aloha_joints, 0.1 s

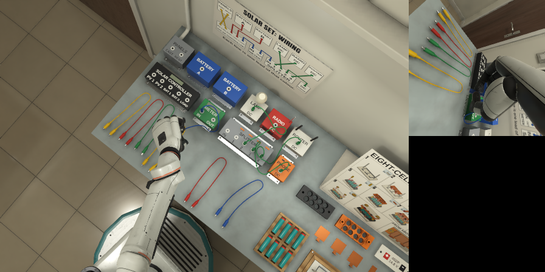R joints -30 2 125 45 16 -107, 543 307 100, 48 -11 -87, 19 98 -2, 0, tips 24 52 155, 26 77 157, 10 63 91, -14 61 81, -31 59 73. Torso joints 431. Base. Camera 441 90 1404, 12 11 -99, 72 -70 1
[-0.521, 0.033, 2.174, 0.784, 0.284, -1.873, 0.00, 0.024, 0.052, 0.155, 0.026, 0.077, 0.157, 0.010, 0.063, 0.091, -0.014, 0.061, 0.081, -0.031, 0.059, 0.073, 0.431, 0.000, 0.000, 0.000]

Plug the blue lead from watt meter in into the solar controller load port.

[-0.583, 0.058, 2.173, 0.808, 0.060, -1.777, 0.00, 0.025, 0.064, 0.149, 0.028, 0.066, 0.150, 0.009, 0.063, 0.091, -0.015, 0.061, 0.080, -0.031, 0.059, 0.073, 0.431, 0.000, 0.000, 0.000]
